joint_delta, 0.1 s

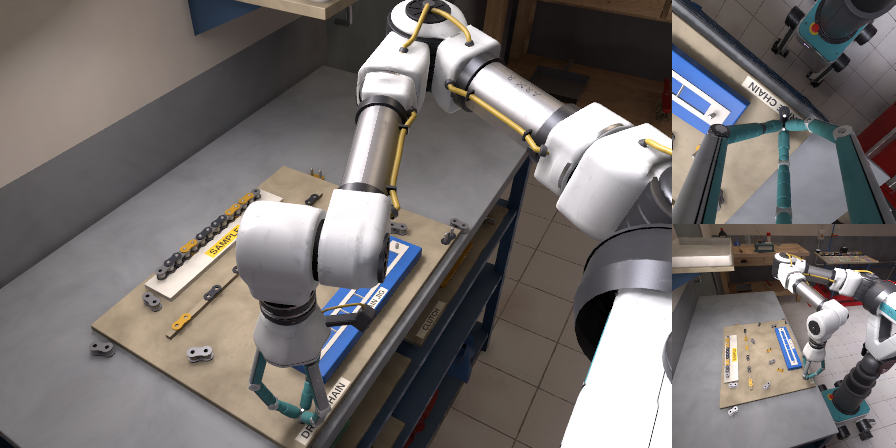R joints 106 27 -99 139 93 -81 11, 374 10 35, 0 0 -100, -16 99 0, 5, tips 0 -9 200, 8 4 200, -7 4 200. Torso joints 276. Base. Camera 104 314 694, 43 -63 -65, -84 -54 -3

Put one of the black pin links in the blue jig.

R496501496502493502502495t500503500i496498498m504498498 B500500500
